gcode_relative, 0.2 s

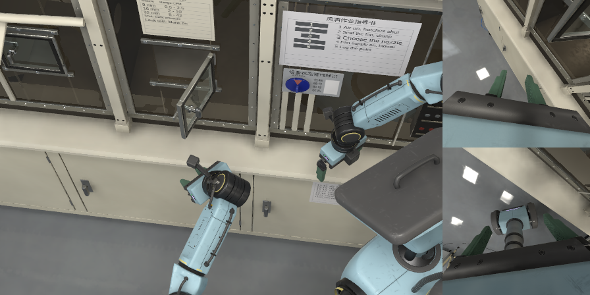R 343 -97 980, 0 0 -100, 0 -100 0, 110. L 531 233 1013, 68 9 -73, 8 -100 -5, 40. Camera -173 618 2707, 38 -26 -89, -60 -80 -3

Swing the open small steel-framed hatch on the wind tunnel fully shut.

T2 G91 G1 X8.2 Y-22.5 Z15.2 A0.5 B-7.8 C1.0 S39.8
